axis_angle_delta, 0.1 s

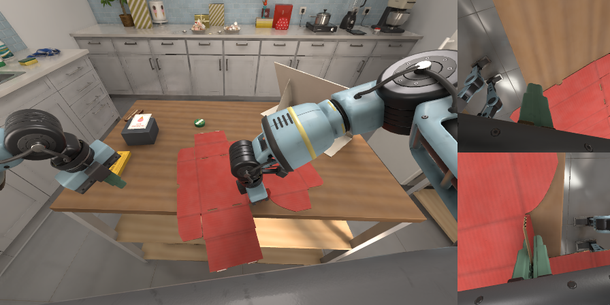R 413 -138 37, 3 -30 -95, -100 -10 0, 2. L 442 259 142, 14 -19 -97, 77 -60 23, 0. Base. Head -7 46. Camera 148 -9 534, 69 -8 -72, -11 -99 0

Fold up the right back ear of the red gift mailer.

right position: 1.6 -1.9 0.1; rotation: 0.00 0.00 1.00 9.0; gripper: 0.0
left position: 0.0 0.0 0.0
base: 0.0 0.0 0.0
